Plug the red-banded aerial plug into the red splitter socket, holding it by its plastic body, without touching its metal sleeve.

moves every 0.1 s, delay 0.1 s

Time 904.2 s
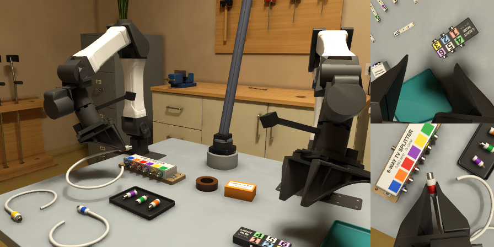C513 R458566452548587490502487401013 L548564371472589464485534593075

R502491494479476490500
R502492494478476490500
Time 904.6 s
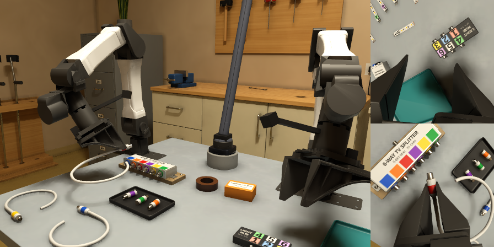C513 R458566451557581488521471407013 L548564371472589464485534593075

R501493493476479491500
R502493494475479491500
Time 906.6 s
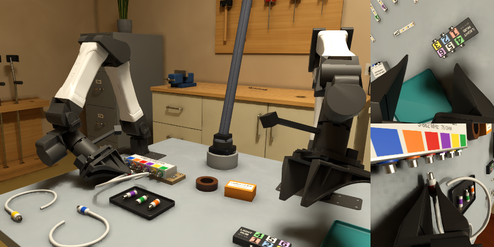C513 R461584451577561479547425454013 L548564371472589464485534593075

hold
R503497501500499497500
R503493502500498497500
R503491504
R504491504501498497500
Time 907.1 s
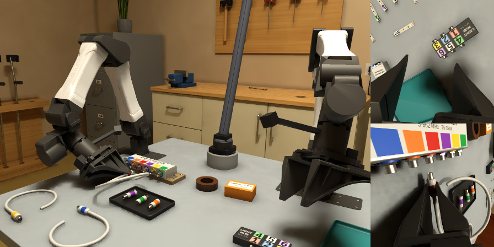C513 R461584451577561479547425454013 L548564371472589464485534593075

R503491503501498497500
hold
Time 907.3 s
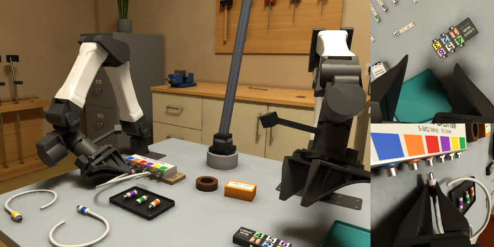C513 R462583452577560480547425454013 L548564371472589464485534593075

hold
hold
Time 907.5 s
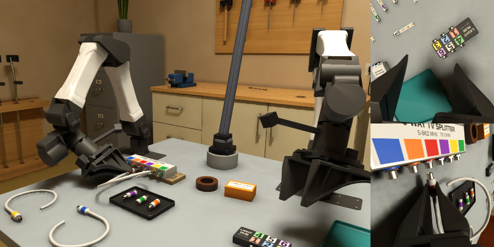C513 R462583452578560482546425453013 L548564371472589464485534593075

hold
hold
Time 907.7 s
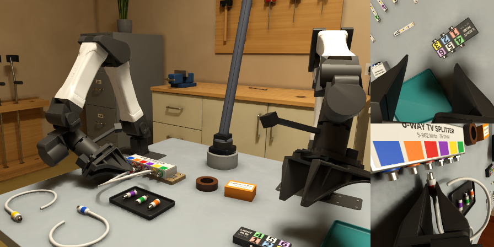C513 R462582453578560482546425453013 L548564371472589464485534593075

R503496502502500498500
R506497506505501496500
R507497507
R508497508506502496500
R509497509507501495500
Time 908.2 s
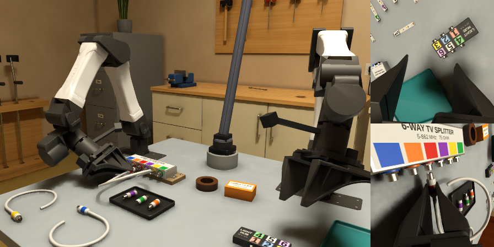C513 R462582453579559482546425452013 L548564371472589464485534593075

R509497510
R508496509
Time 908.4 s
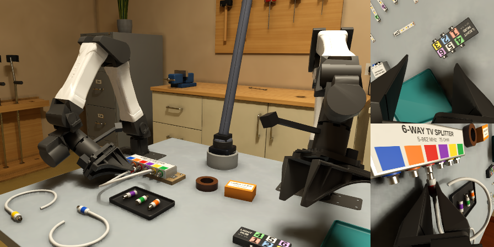C513 R463582454579559483545425451013 L548564371472589464485534593075

R507496508506501496500
hold
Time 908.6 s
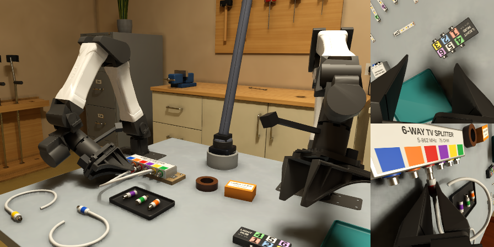C513 R463582454579559483545425451013 L548564371472589464485534593075

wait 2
R509495512508500495500
R512493516510499494500
R516489524514498492500
R520485530518497490500
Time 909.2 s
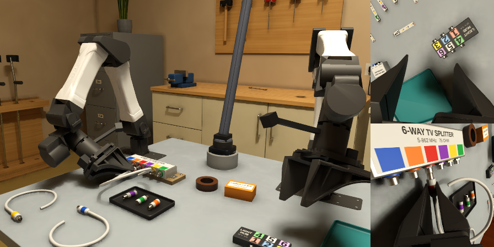C513 R463582454579559483545425451013 L548564371472589464485534593075

R520484531519497489500
R520484530
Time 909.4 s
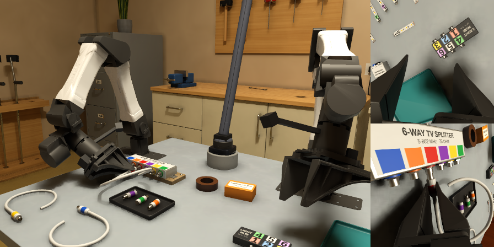C513 R463583454579559484545426451013 L548564371472589464485534593075

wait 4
R520483531519497490500
R526479542523495489500
R533473554529492487500
